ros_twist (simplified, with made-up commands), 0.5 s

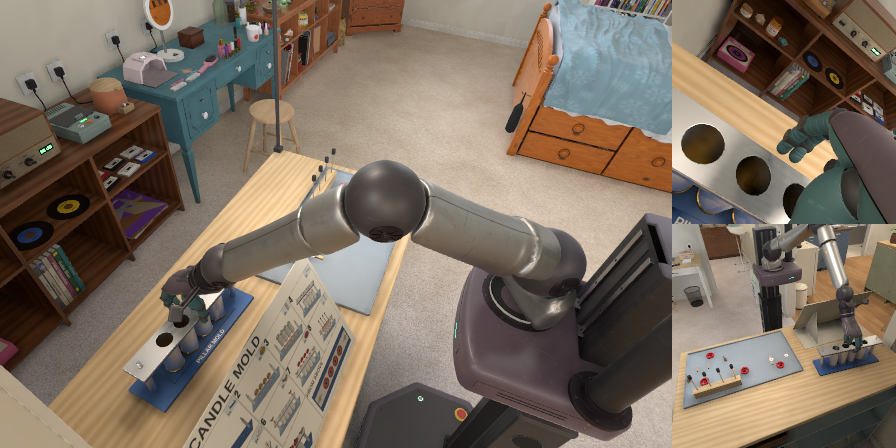R 697 176 129, 0 -1 -100, 100 -9 0, 67, tips 15 6 124, 23 88 125, 7 88 126, -10 41 65, -21 39 59. Base. Camera 279 539 891, 20 -69 -70, -93 -35 8

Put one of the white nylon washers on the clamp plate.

twist: {linear: {x: -0.001, y: 0.001, z: 0.058}, angular: {x: 0.00, y: 0.00, z: 0.00}}
gripper: {position: 0.067}
thumb: {thumb_x: 0.000, thumb_y: 0.000, thumb_z: 0.000}
index: {index_x: 0.000, index_y: 0.000, index_z: 0.000}
middle: {middle_x: 0.000, middle_y: 0.000, middle_z: 0.000}
ring: {ring_x: 0.000, ring_y: -0.002, ring_z: 0.001}
little: {little_x: 0.000, little_y: 0.000, little_z: 0.003}
cmd_vel: {linear: {x: 0.000, y: 0.000}, angular: {z: 0.000}}
